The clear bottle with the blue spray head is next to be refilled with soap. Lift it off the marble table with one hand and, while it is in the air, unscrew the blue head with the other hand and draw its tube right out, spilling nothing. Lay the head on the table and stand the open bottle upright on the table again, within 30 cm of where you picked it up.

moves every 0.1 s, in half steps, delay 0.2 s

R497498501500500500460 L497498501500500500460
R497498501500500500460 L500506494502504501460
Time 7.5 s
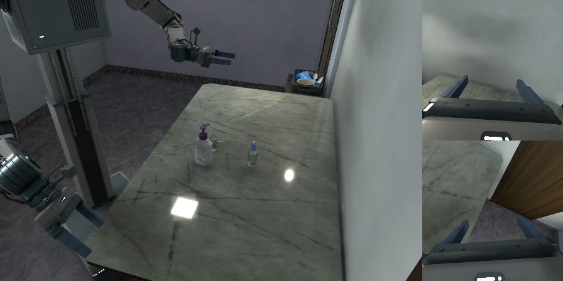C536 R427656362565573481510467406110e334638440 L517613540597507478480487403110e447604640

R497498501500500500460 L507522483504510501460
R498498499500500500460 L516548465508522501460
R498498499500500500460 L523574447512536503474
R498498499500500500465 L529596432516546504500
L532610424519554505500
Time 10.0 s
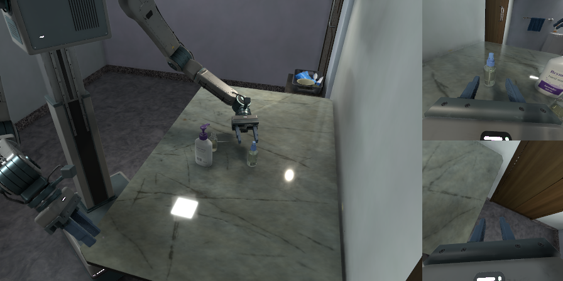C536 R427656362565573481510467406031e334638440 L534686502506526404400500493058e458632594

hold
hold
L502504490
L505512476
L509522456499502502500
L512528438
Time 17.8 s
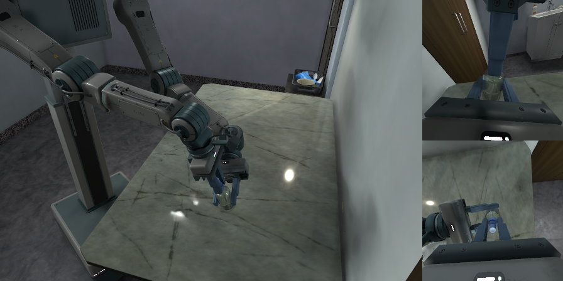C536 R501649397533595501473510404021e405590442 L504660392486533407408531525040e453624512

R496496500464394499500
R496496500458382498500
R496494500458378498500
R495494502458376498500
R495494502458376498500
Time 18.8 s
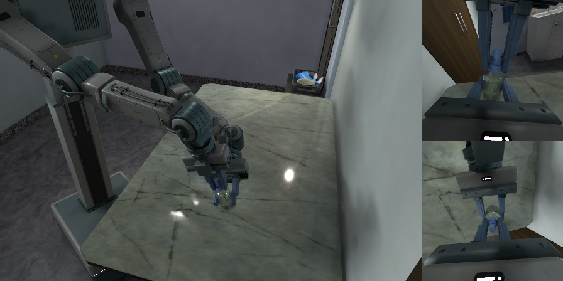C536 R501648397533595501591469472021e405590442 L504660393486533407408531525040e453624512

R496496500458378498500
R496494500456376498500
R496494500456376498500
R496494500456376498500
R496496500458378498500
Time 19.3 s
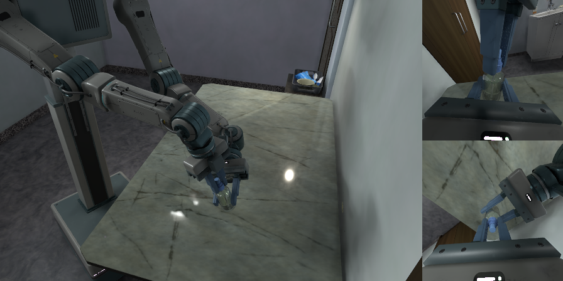C536 R501648397532595501563477574021e405590442 L504660392486533407408531525040e453624512

R496496500458378498500
R496496500458376498500
R496494500456376498500
R495494502457376496500
R495494502458378496500
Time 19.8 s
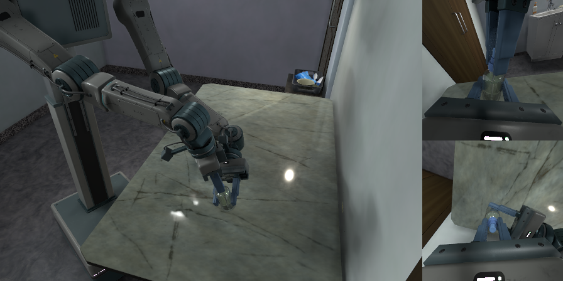C536 R501648397532595501473508596021e405589442 L504660393486533407408530525040e453624512

R497496503458378498500
R497496501458376498500
R497496501456376498500
R496496500456376498500
R495494502458380498500
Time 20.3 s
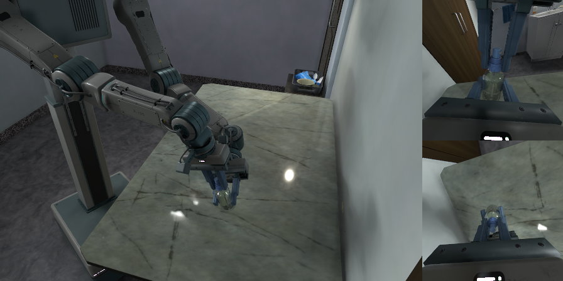C536 R501648397532595501409531526021e405590442 L504660393486533407408530525040e453624512

R495496502464396499500
R495496502473418498500
R495496502484450498500
hold
hold
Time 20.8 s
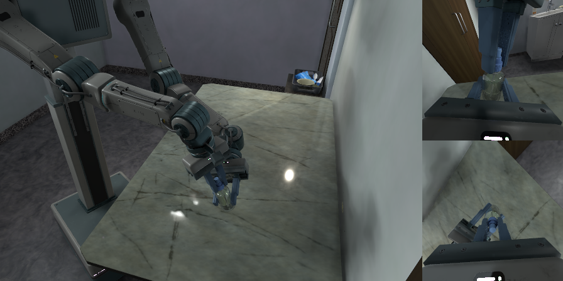C536 R501648397532595501424527440021e405590443 L504660393486533407408530525040e453624512

hold
hold
hold
hold
R495494502
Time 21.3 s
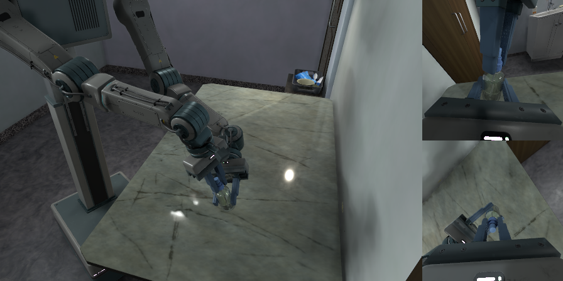C536 R501648397533594501431525432021e404591443 L504660393486533407408531525040e453624512

hold
hold
hold
R495496502500500500510
R495496502500500500508
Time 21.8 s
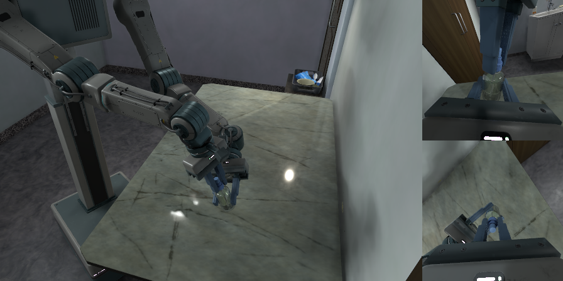C536 R501648397533594501431525432021e404591443 L504660393486533407408531525040e453624512

hold
hold
hold
hold
R495496502504512500500
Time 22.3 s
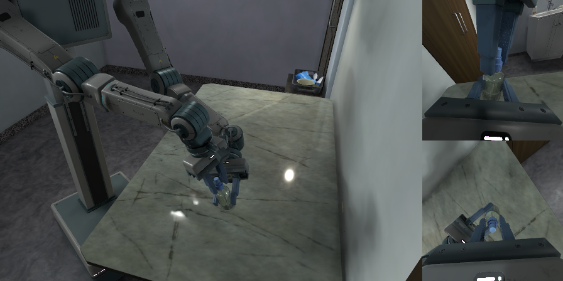C536 R501648397533595501431525432031e404591443 L504660393486533407408531525040e453624512

R495496502513534501500
R495496502523566501500
R495496502532594500500
R495496502539614500500
R497496503542622502500
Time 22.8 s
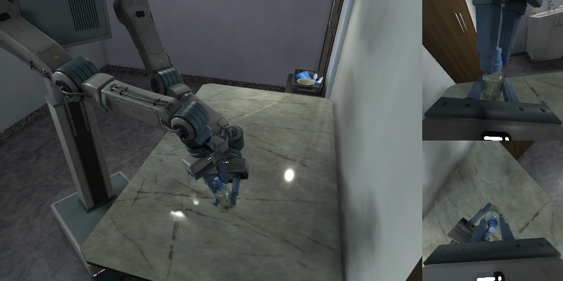C536 R501648397533595501419529449029e404591443 L504660393486533407408531525040e453624512

R497496503542624502500
R497496501542624502500
R495496502542624502500
R495496502543624500500
R495496502543626500500
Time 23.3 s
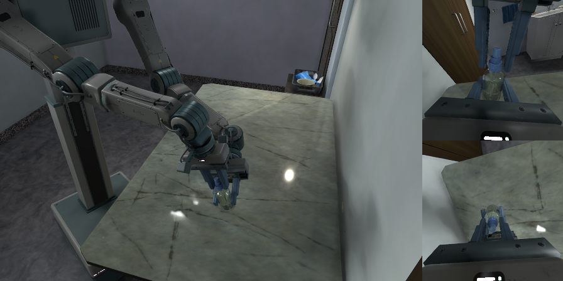C536 R501648397533595501411531533029e404591443 L504660393486533407408531525040e453624512

R495496502545626501500
R495496502544624502500
R496496500542624502500
R495496502542624502500
R497496503543626500500
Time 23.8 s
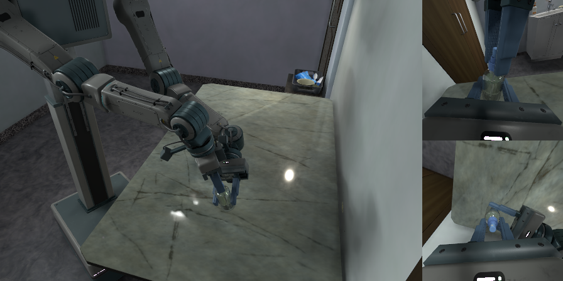C536 R501648397533594501481506598029e404591443 L504660393486533407408531525040e453624512

R495496502543626500500
R495496502543624500500
R495496502543624500500
R497496503545624501500
R497496501545624501500
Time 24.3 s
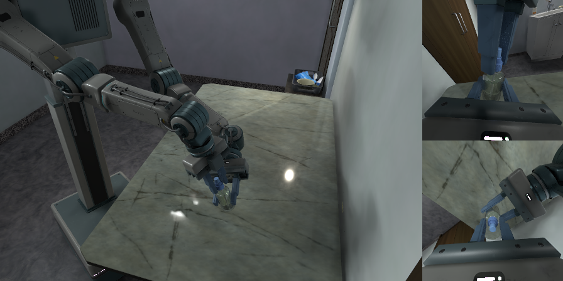C536 R501648397533594501570475567029e404591443 L504660393485533407408531525040e453624512

R496496500542624502500
R495496502542626502500
R495496502542626502500
R495496502540614501500
R495496502532596500500
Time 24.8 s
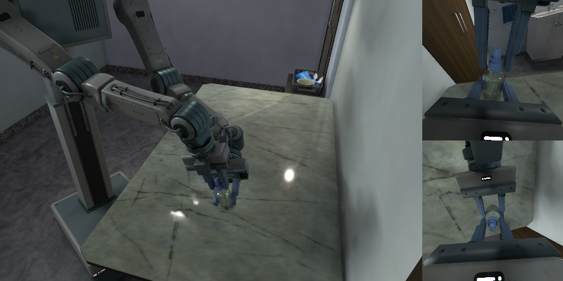C536 R501648397532595501587470461029e404591443 L504660393486533407408531525040e453624512

R495496502523566501500
R495496502513536499500
hold
hold
hold
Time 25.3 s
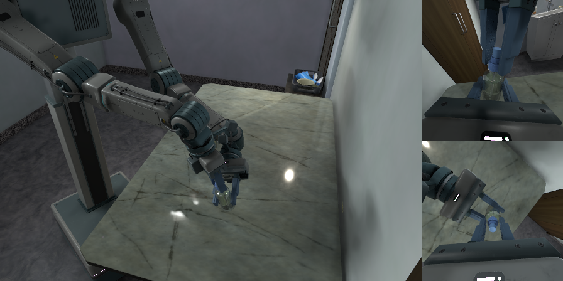C536 R501648397532595501543486411029e404591443 L504660393486533407408531525040e453624512

R497496503498500499497
hold
hold
hold
R496496500500498500497
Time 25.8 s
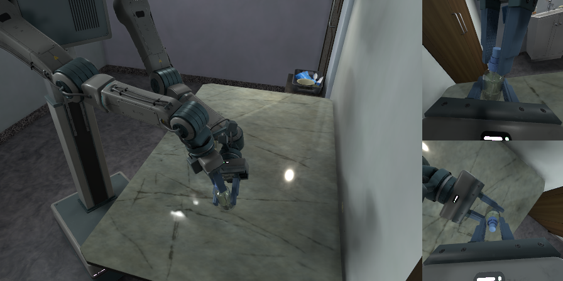C536 R501648397533594501542486410029e404591443 L504660393486533407408531525040e453624512

hold
R496496500500500500497
hold
R495496502500500500497
hold
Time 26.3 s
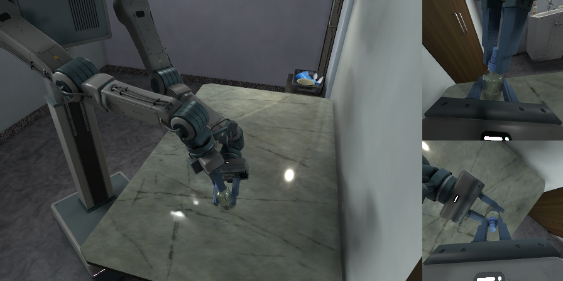C536 R501648397533594501542486410021e404591443 L504660393486533407408531525040e453624512

R495496502498496499497
R495496502489474500500
R495496502481446499497
R495496502470414499500
R496496500462390498500 L497496501501500498500
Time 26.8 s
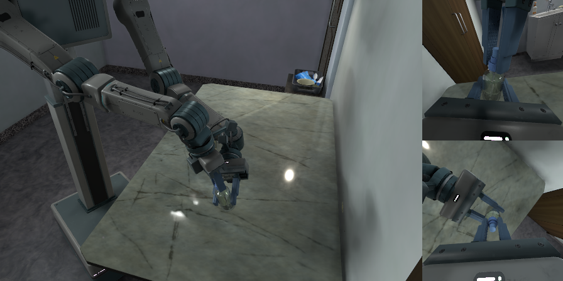C536 R501648397533594501546485413021e404591443 L504660393486533407408531525040e453624512

R496496500458378498500
R496496500455374499500
R495496502455374499500
R495496502455374499500
R495494502456374498500
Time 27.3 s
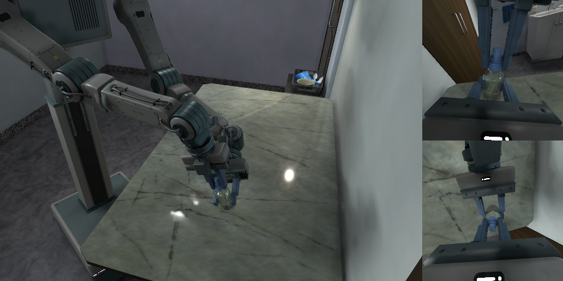C536 R501648397533594501593468480021e404591443 L504660393486533407408531525040e453624512

R495494502456374498500
R495492502456374498500
R495492502457376500500
R495490502461390500500
R495490502468412498500
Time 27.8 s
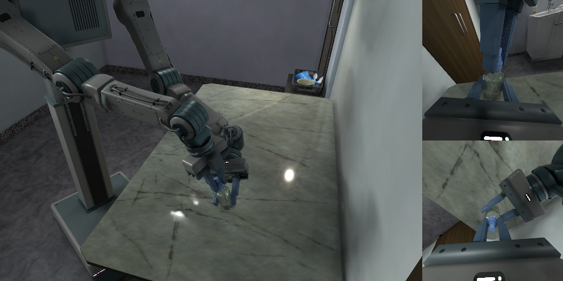C536 R501647397533594501562477575021e404592443 L504660393486533407408531525040e453624512

R495494502481446499500
R495496502492474499500
hold
R496496500
hold
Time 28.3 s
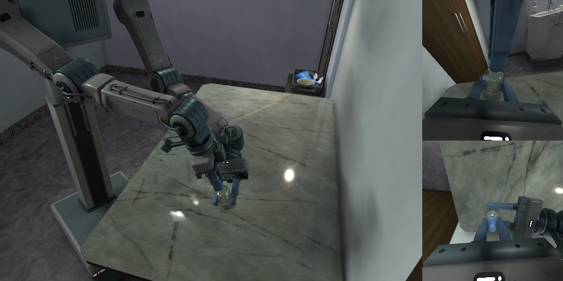C536 R500647397533595501508496600021e404592443 L504660393486533407408531525040e453624512

hold
hold
R490482503500502500500
R484468502500506500500
R480452503506520500500
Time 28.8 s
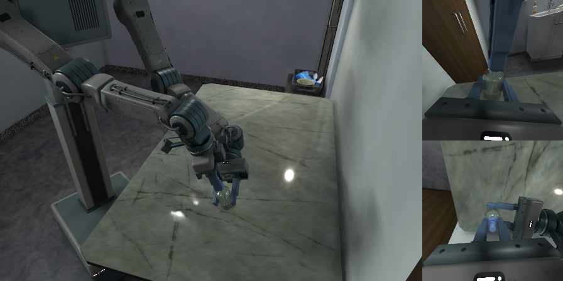C536 R501647397533594501507496600021e404591443 L504660393486533407408531525040e453624512

R478444502513536501500
R476438501517550500500
R476436501520556499500
R475438503523560501500
R476444501526560500500 L499496504499500502500
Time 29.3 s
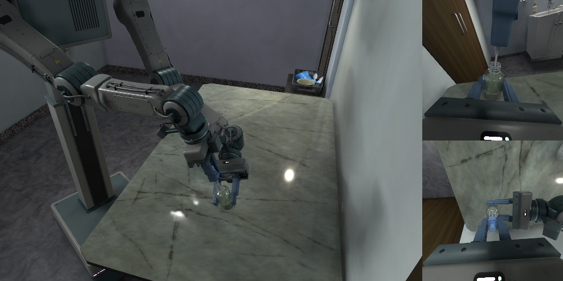C536 R497637397533595501526490596021e403596446 L504660393486533407408531525040e453624512

R479466505531556497500 L508498518500498506500
R484496509537552493500 L520502536499498513500
R486530514540550490500 L537508569498496521500
R487558516542550491500 L550510595497496525500
R484580518542550493500 L554516618497494525500
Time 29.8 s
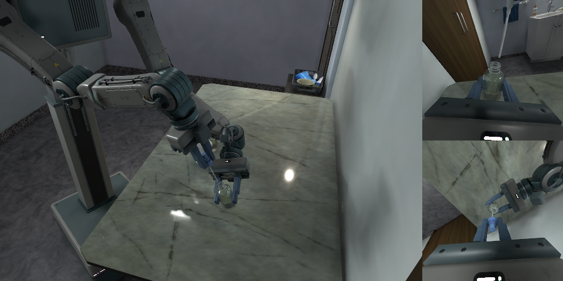C536 R493628397535594505562473574021e401598445 L505660394485532407407529524040e454625514

R484596519543550495500 L552516628497494523500
R483608521543550495500 L550518636499492519500
R481614520543550495500 L547518637498492516500
R481616520543550495500 L542520637499492514500
R483614517540552497500 L541522637498490510500
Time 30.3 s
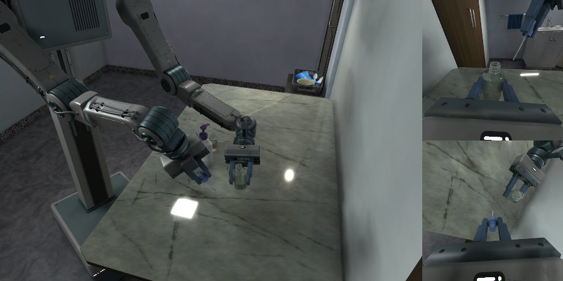C536 R490646401546587520582450527021e393609445 L518664420484528405402511519040e460631533

R484608518541552499500 L541524637499490508500
R487600516541552499500 L539526636500490506500
R486586514542552497500 L539528636500488506500
R487576512540550497500 L537534635498486506500
R489558511540550497500 L533538629499484504500
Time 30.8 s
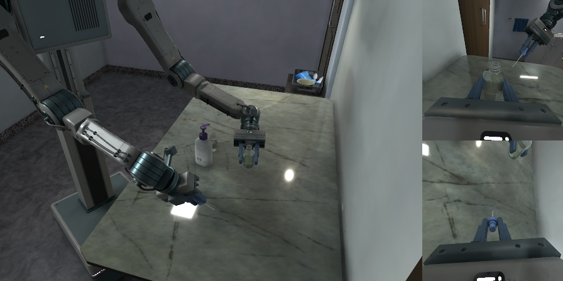C536 R487672405557578527582448476021e385618447 L528670452489526404401502512040e462635557

R493546508540550497500 L531544618499482502500
R494530504540552497500 L523544589500482500500
R495520502541552495500 L514540557500482500500
R497510501541550495500 L505526526
R498502499542550493500
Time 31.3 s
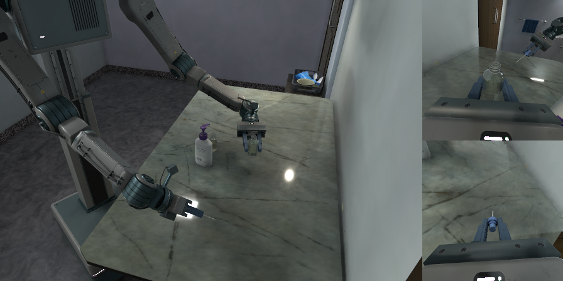C536 R486686408569568525562462432021e380623448 L536680479500525403400499500040e462634577

R501498498542550491500 L497500501
R499498497541550488500
R501506498537544489500
R498516499530534490500
R499528497517522494500 L497496501
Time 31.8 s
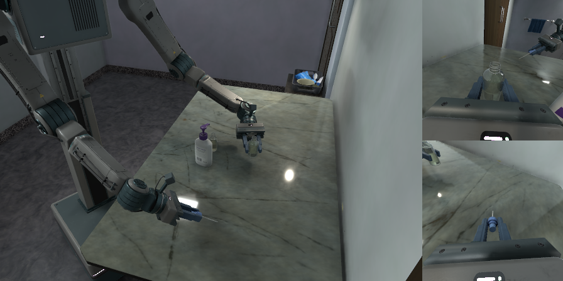C536 R486688407581557515527487405021e374629453 L537683482505525403400499494040e461634578

R496536499
R498536499
R497534501
R497532501
R497528501
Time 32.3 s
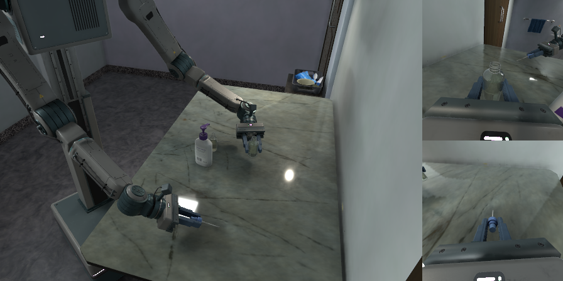C536 R486694407585552509511500401021e374629453 L537683483505525403400499495040e461634578

R498516499
R497508501
hold
hold
R497498501
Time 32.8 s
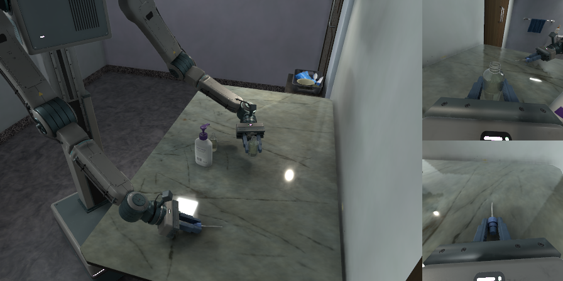C536 R486700407586551509511499401021e377625448 L537683483505525403400499495040e461634578

R497498501502500501517
L498502499
L498508499
L496518499
L496526499
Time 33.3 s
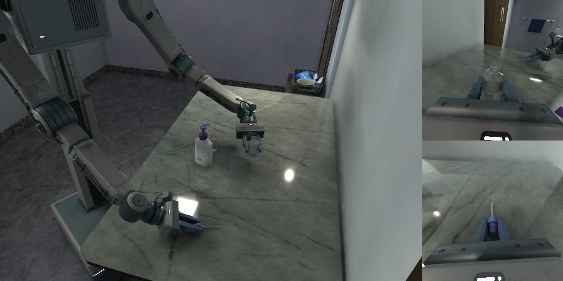C536 R486700407585551509511500401021e378624448 L537683483505525403400499495040e461634578

L498532499
L499534497
L498530499
L498524499
L498518499500498500500
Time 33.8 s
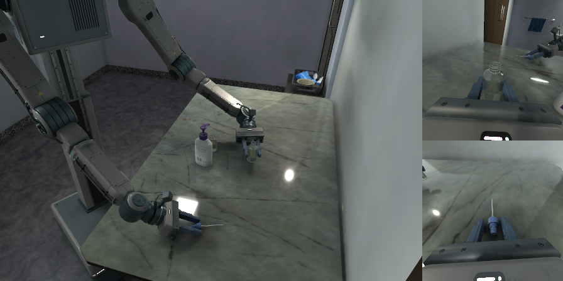C536 R486701407585551509511500401038e378624448 L537689482505525403400499495040e462635573

L496514499
hold
L498500499
hold
hold
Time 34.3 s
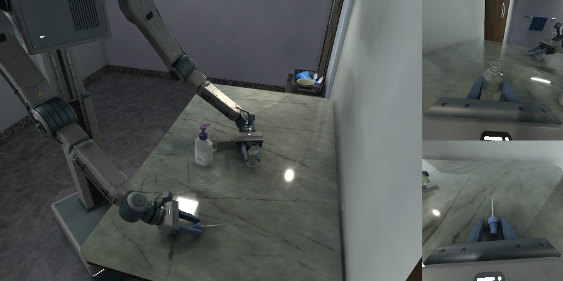C536 R486701407585551509511500401038e378624448 L536695482506525403400499494040e463634570

L498498499
hold
hold
hold
L498498499500500500518
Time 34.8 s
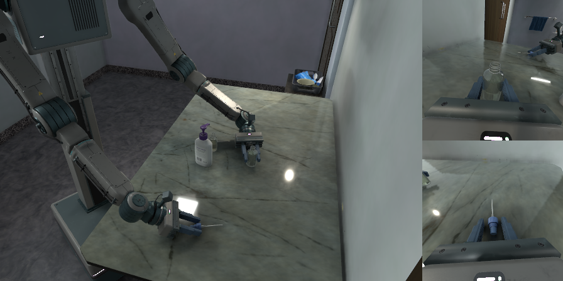C536 R486701407585551509511500401038e378624448 L536695482506525403400499494040e463634570

hold
hold
hold
L498496499
hold
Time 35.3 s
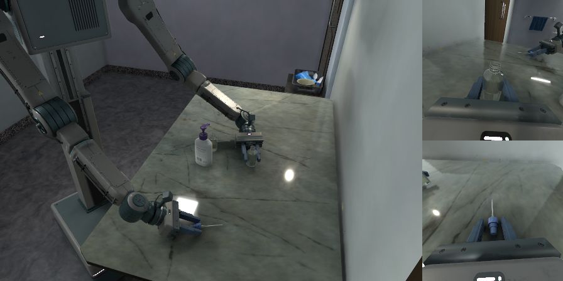C536 R486701407585551509511500401038e378624448 L536695482506525403400499494050e463634570

hold
R493484502 L497494512
R487470499 L496488526
R477448499 L495478552
R468424500 L492464574
